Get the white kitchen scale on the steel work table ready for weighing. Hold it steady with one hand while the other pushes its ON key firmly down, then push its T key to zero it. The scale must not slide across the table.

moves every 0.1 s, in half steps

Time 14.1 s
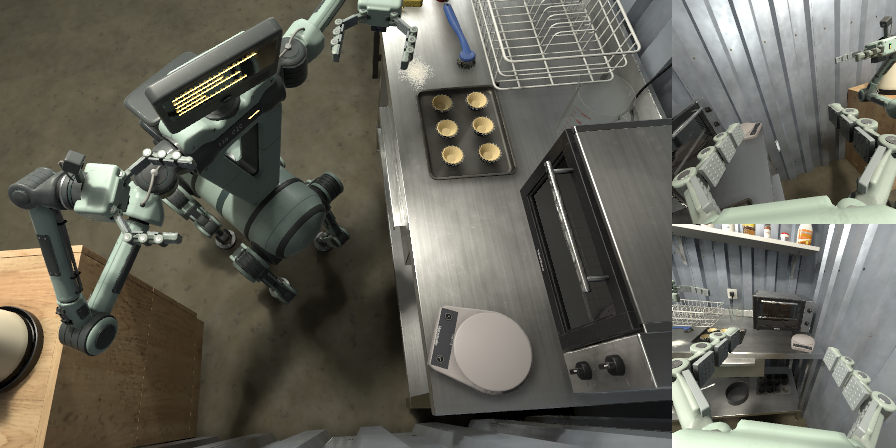C566 R434649328599507492491510401116e362716288 L509651398481507402402500519116e506696526

R500500500500500500460 L500500500500500500460
R505506496501500502460 L503506497497500500460
R513514487503498500460 L511516491494498499460
R529526476508496501500 L521532475490498498500
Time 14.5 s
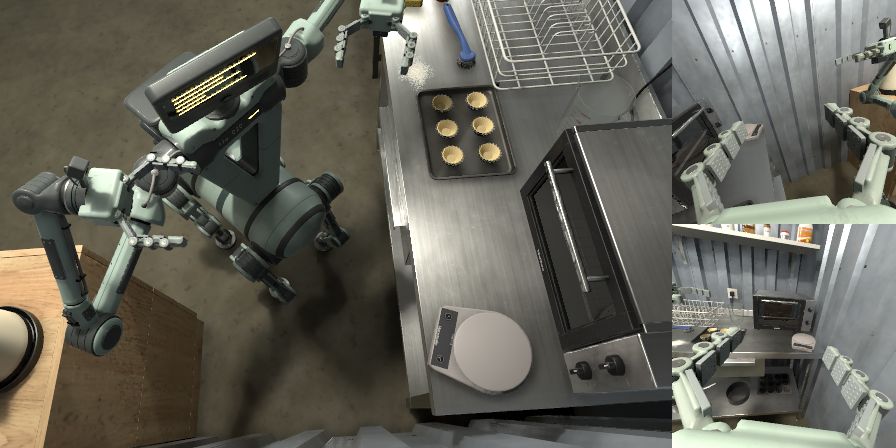C566 R436651326600507493493512401110e364719288 L510653397482504402402501518104e505696527

R551542464513494503460 L533548458485496497460
R565550460515494506460 L540556444482496497460
R574550461515496509460 L542554435483494498460
R579548464516498510460 L542548427489494499460
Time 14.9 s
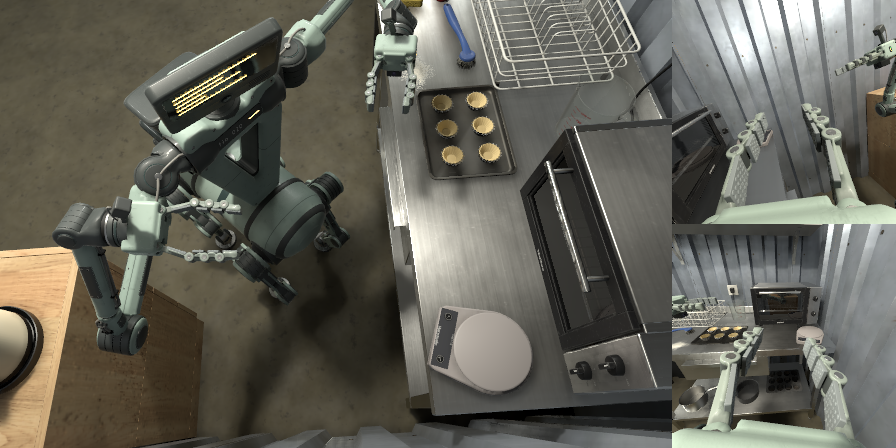C566 R451661317599513499496523403055e372731289 L519665383485492402401505515046e510698523

R582546467514500511460e518520503 L542546425494494499460
R581544470514502514460e519504498 L541542423497492500461
R584542473514504514467e522494495 L541540420500492500500
R585540475515506516500e528488490 L539536422506492501500
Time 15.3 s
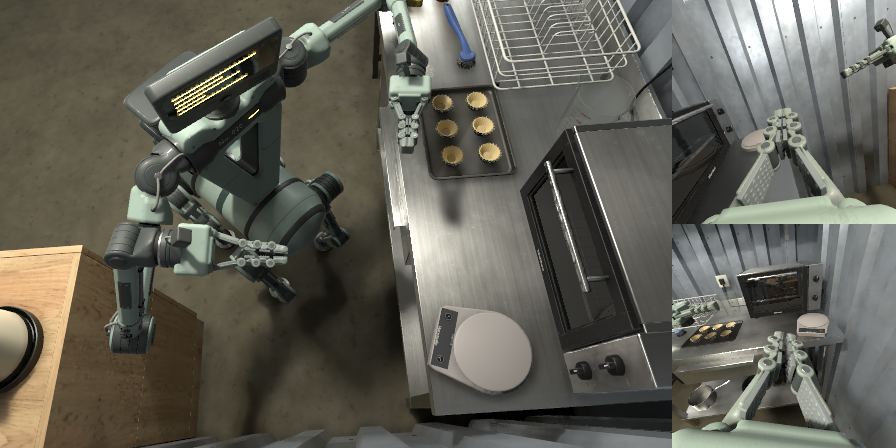C566 R469671311597524500491534406000e377733289 L528674366489491401401506510000e526701510

R582538477514506517500e537482488 L538534423510492502500
R580536478514508517500e547478488 L536530424513490503500
R583536479514512520500e560476488 L538532423518490503500
R587538480515514521500e573472492 L541532420521490504500
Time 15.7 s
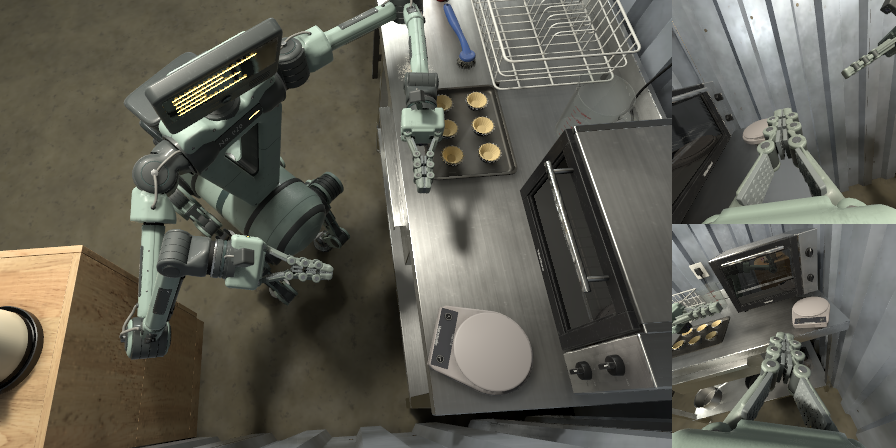C566 R488680306592538497480541411000e388729287 L535681348495502400400503505000e537699495

R589536482515514524500e581470496 L544534418525490505500
R589538482516516526500 L543534416531488506500
R589538482516518526500 L541536417535486505500
R588538485516522529500 L542534419538486505500
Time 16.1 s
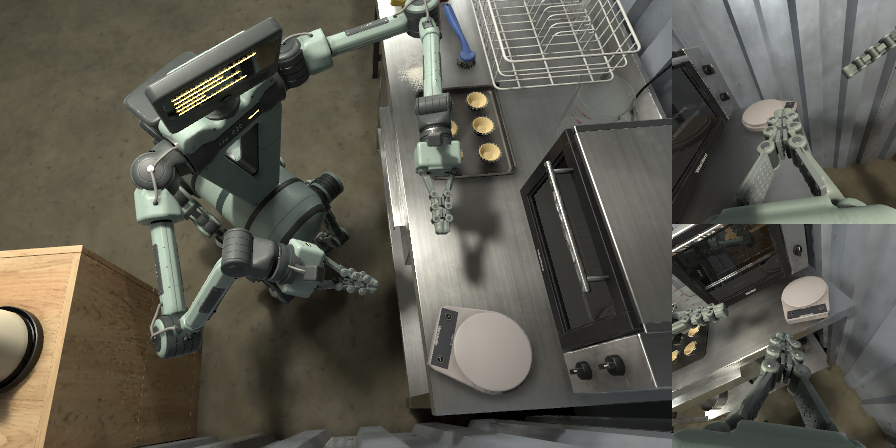C566 R508689302582557492461546420000e407722287 L543690329502525403400500498000e545692475

R590538486517524530500 L542536419543486506500
R588538488517526530500 L544540421548486505500
R587540486515528531500 L542542422551486505500e495446370
R579538490514528530500 L537542431551486505500
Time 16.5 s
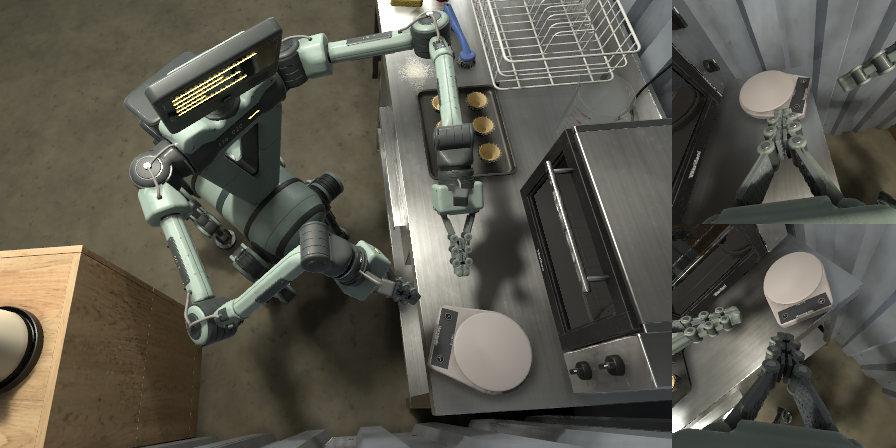C566 R528698300563576487436542436000e428712292 L552699312508558419401499489000e547683448

R565532494512526524500 L531536446545488505500
R547524495510520518500 L525528461535490502500
R532516498506514511500 L517518476524492501500
R516508497502510506500 L508510488514494501500
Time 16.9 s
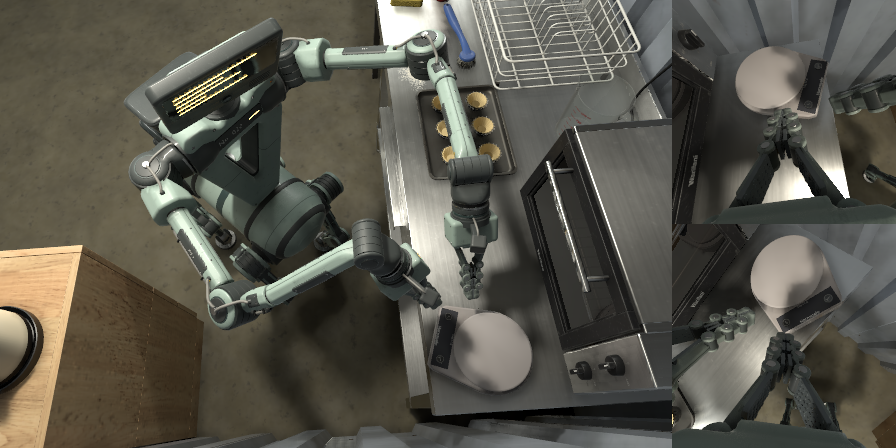C566 R537704299551585484423537448000e440706299 L557705304511576436401500483000e542677427

hold
hold
hold
hold
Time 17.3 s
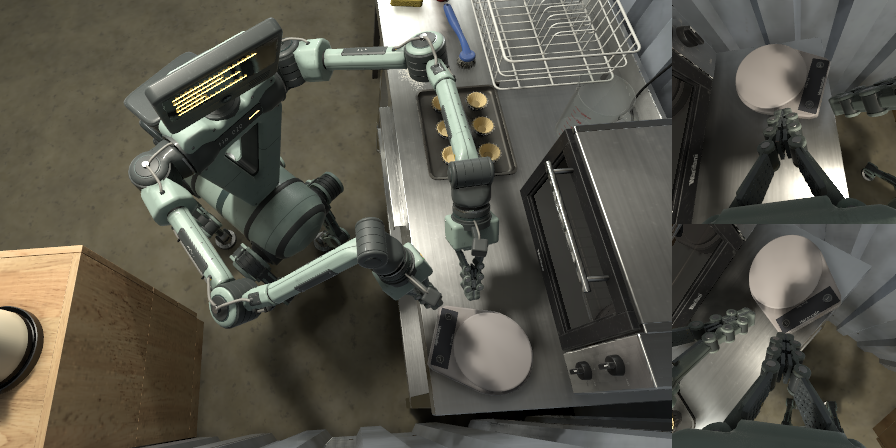C566 R537704299550585484422536449000e441705299 L557705304511577437402500482000e541676425

R509502495 L501510489
R518508490502498499500 L504518479
R527514486 L504526473
R530518483 L505528475
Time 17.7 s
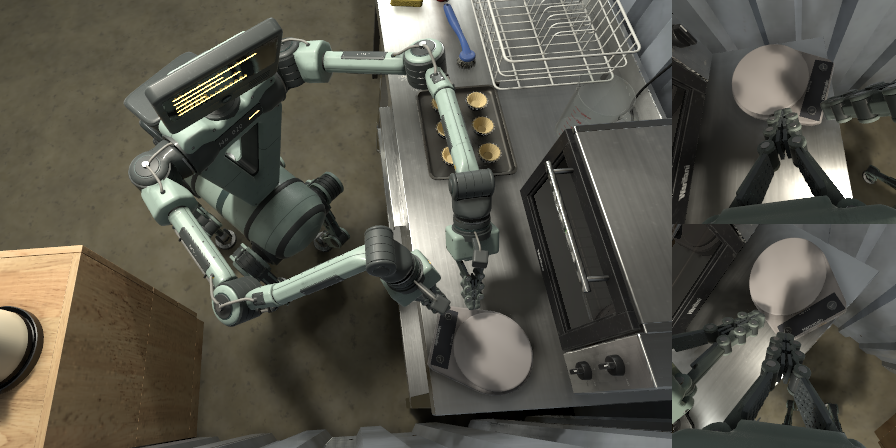C566 R542706296551585485423537448000e443705300 L557710300511577437402500482000e540678422

R533520483 L505530483
R530524483 L501528492
R520524489 L500524497
R511524494 L500518500
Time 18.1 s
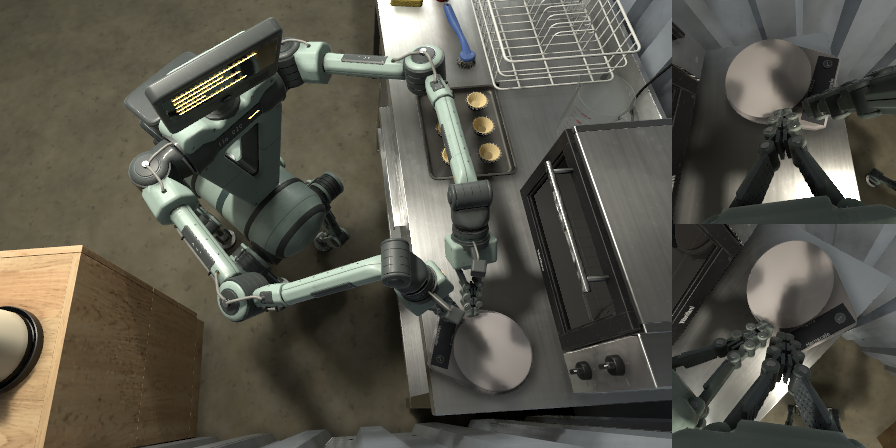C566 R547711294551585485423537449000e445705302 L558714298512576437402500482000e541681420

R505522496 L500516500500500500500
R503524497 L500518500
R502526499
R502526499500498500500
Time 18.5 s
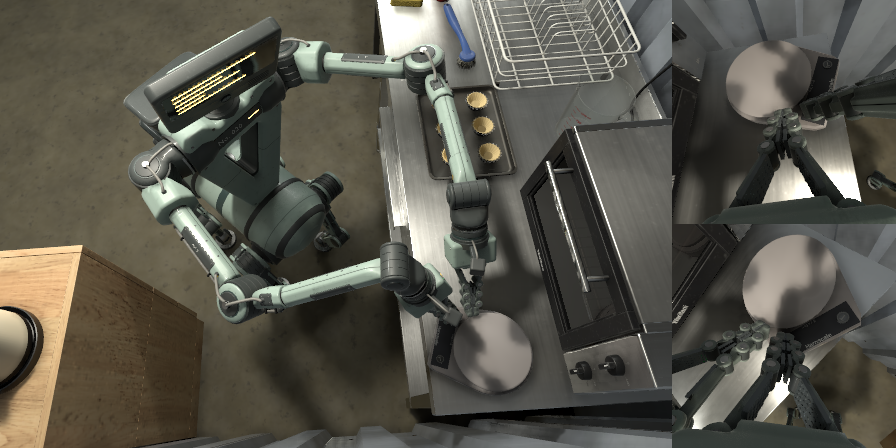C566 R547714293552584484423538448000e444708302 L558714298512576436402500482000e541681421

R502526499
R502522499
R502506499
R501488494
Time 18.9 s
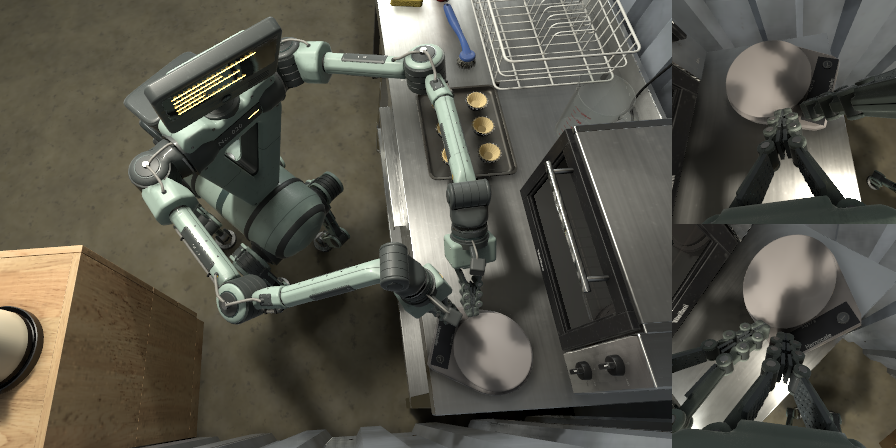C566 R547714293552584485423537448000e444708302 L558714298512576436402500482000e541681421

R495476475
R486476452 L500518500
R480488428e487492490
R479500417e481496487
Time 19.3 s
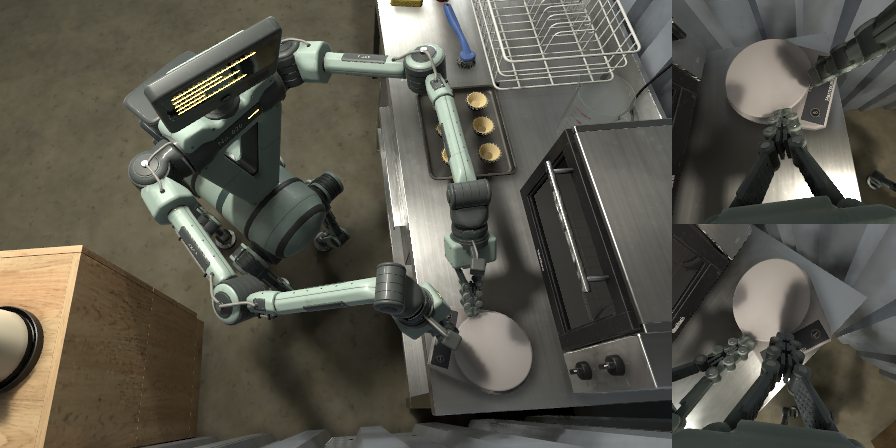C566 R544709281551585485423537448000e443705301 L558714298512576436402500482000e541681421

R483512431
R489518455
R497524477
R498530491
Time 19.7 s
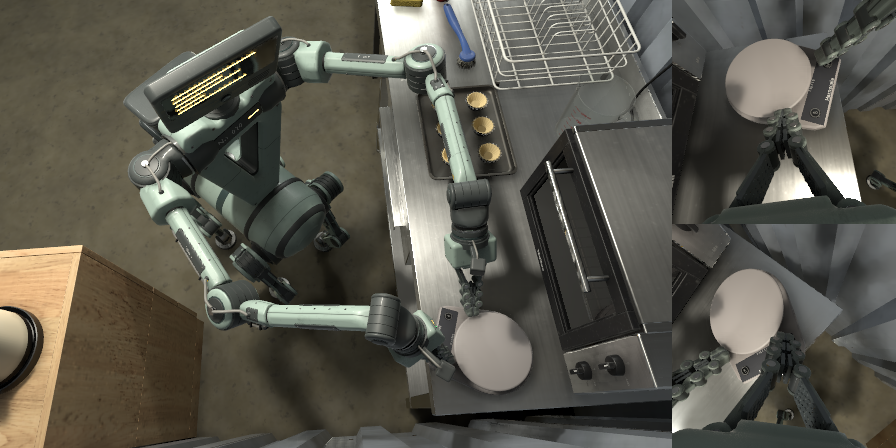C566 R542713273551585485423537448000e440705298 L558714298512576436402500482000e541681421

R502524499
hold
R503506500
R501490502 L500516500
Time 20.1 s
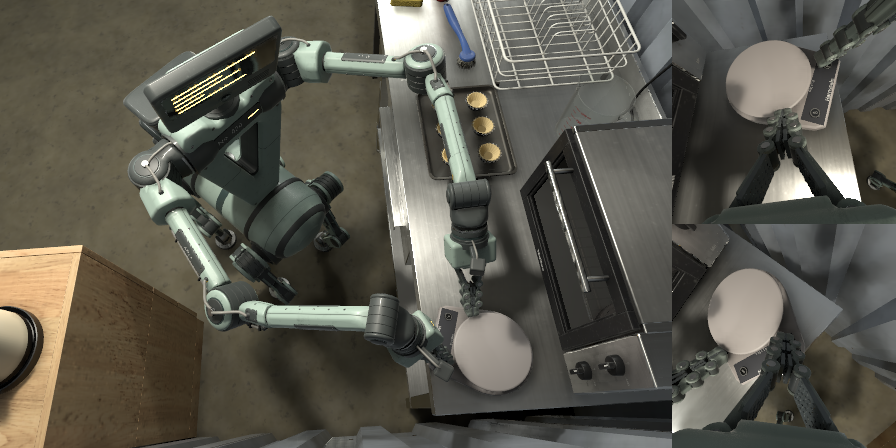C566 R542714273551584485423537448000e439706298 L558714298512576436402500482000e541681421

R498476501 L500502500
R496470501 L500486500
R491470502 L498470507
R488476504 L497464513
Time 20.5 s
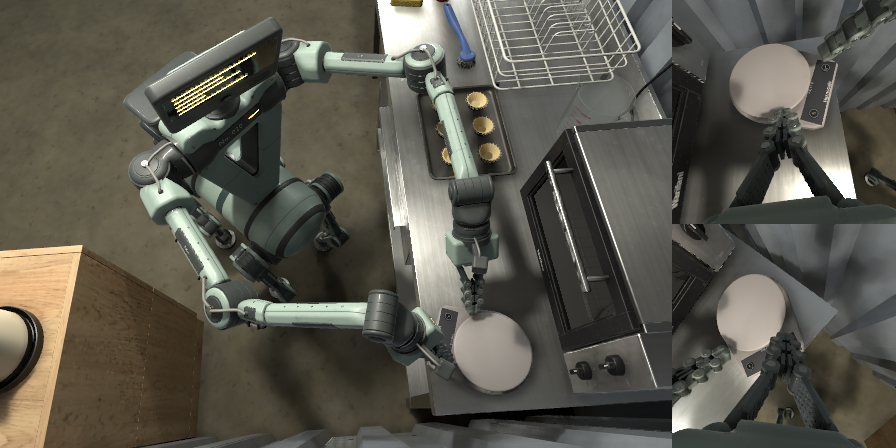C566 R540708273551585485423537448000e439703298 L558710299512576437402500482000e540679420

R491488505 L498478510
hold
hold
hold
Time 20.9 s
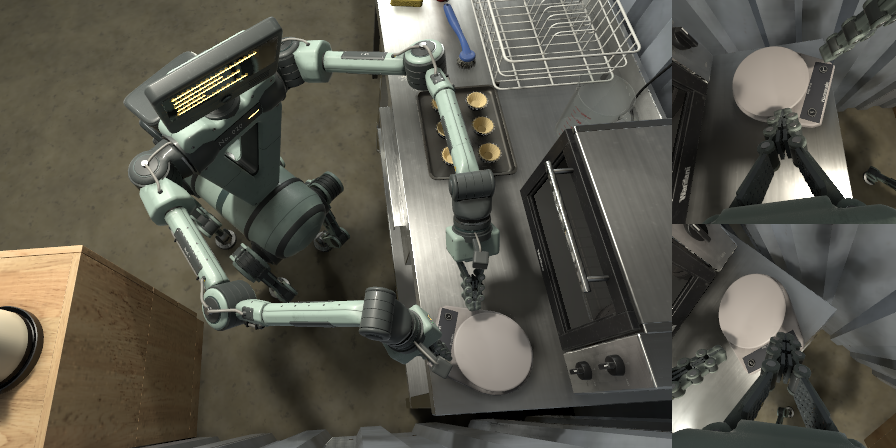C566 R539707274551585485423537448000e439702298 L557708300512577437402500482000e540678421

R491488502500500500540 L499488508500500500540
R481474505500500500540 L496474521500500500540
R462454510500500500540 L493456539500500500540
R447444515500500500540 L490446554500500500540
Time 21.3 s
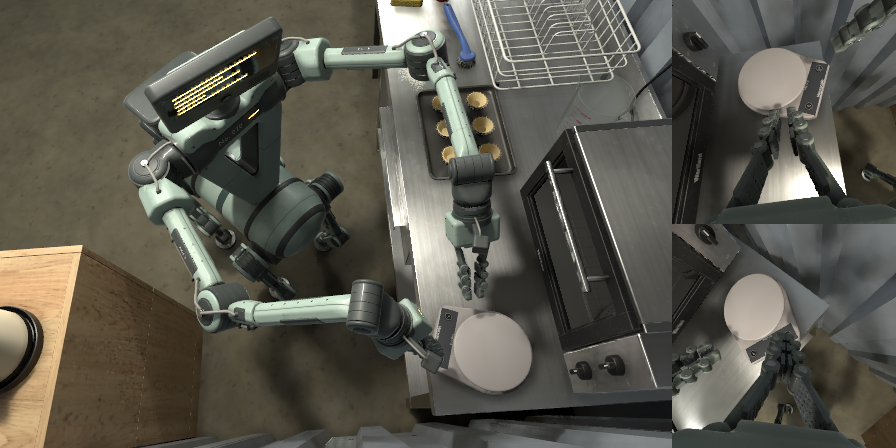C566 R533699275551585485423537448000e436700296 L556701306512577437402500482018e541675426

R440446518500500500540 L489444563500500500540
R436452519500500500540 L487450567500500500540
R437458518500500500540e461488480 L488460564500500500540
R441466517501500502540e452476479 L488468559501500502540e500484551
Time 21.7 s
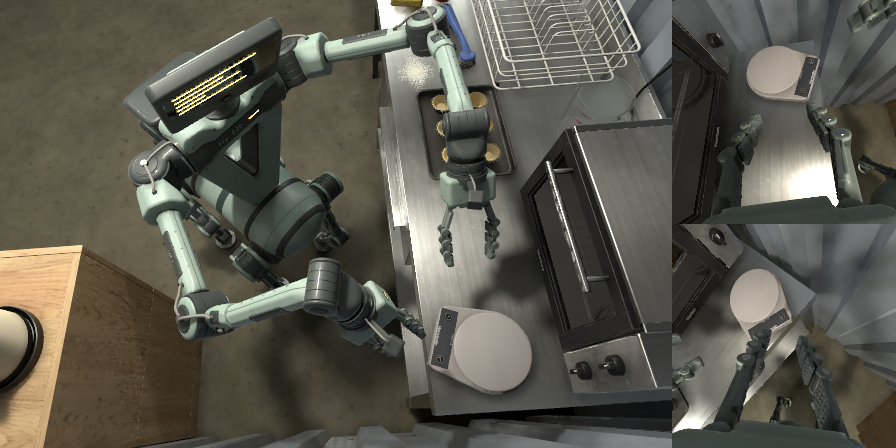C566 R519689279552584484423537448047e428698292 L554691320512576436402500482074e543671439

R456478513501500502540e458476483 L493478545501500502540
R472488507501500502540e474486490 L494486528501500502535
R488498504501500502540e489494496 L497498513
R497500500501500502534
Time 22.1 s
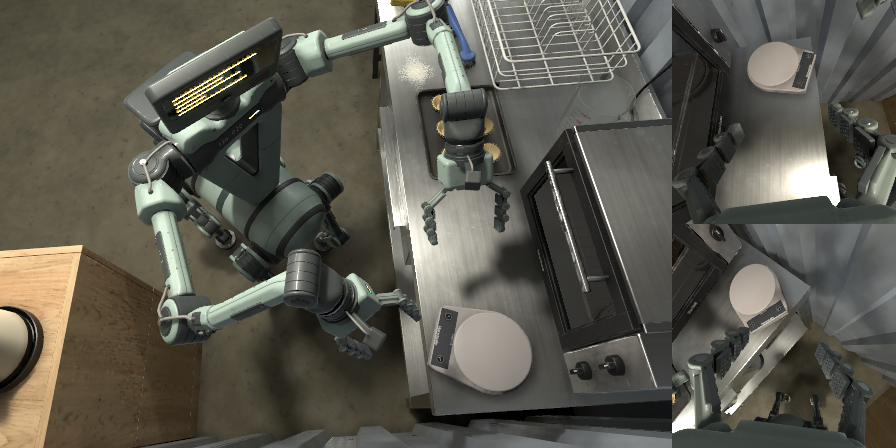C566 R514687281551584484423537448103e422695289 L553688326512576437402500482116e542670445

R500500500
hold
hold
hold
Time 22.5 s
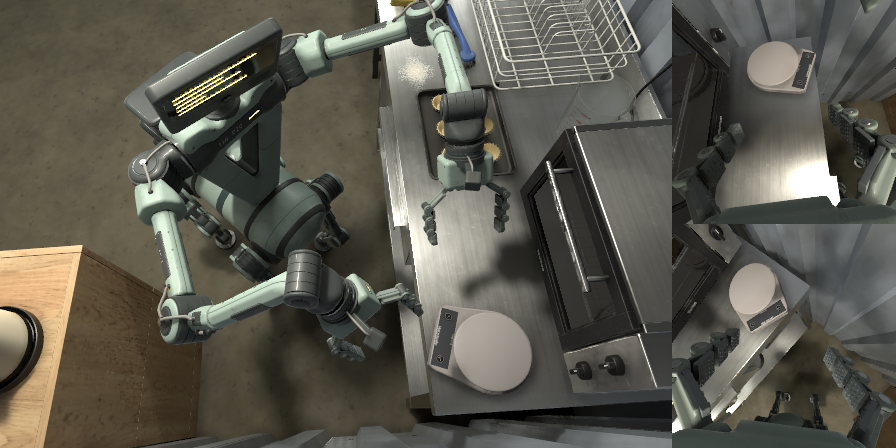C566 R514687281551585485423537448116e422694289 L553688326512577437402500482116e542670445

hold
hold
hold
hold
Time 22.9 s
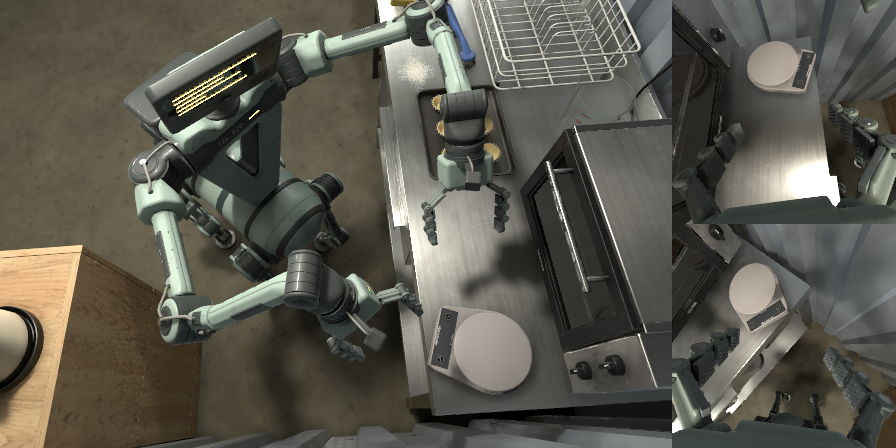C566 R514687281551585485423537448116e422694289 L553688326512577437402500482116e542670444

hold
hold
hold
hold
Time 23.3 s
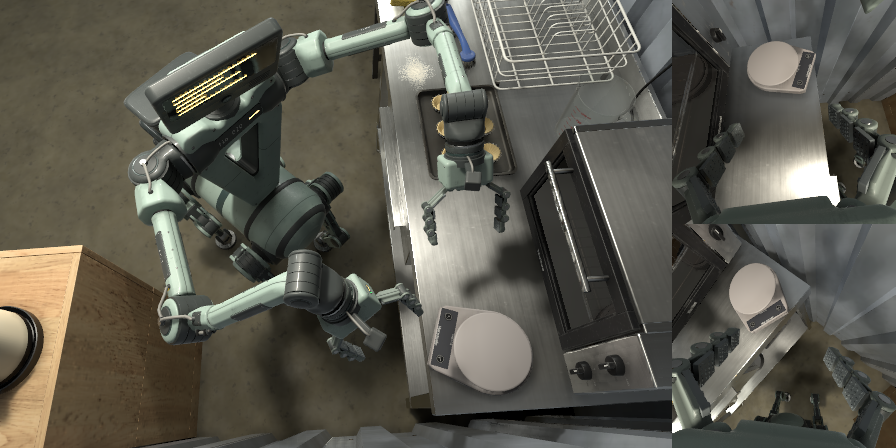C566 R514687281551585485423537448116e422694289 L553688326512577437402500482116e542670444

done
